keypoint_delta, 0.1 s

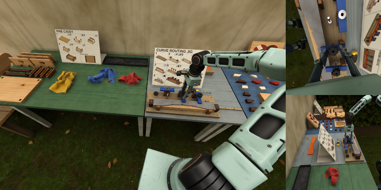R 289 613 486, 0 100 1, -4 -1 100, 46. Base. Camera 1529, 0 80 61, 100 0 0

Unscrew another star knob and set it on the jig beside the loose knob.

R499500500469500507533500493 B500500500
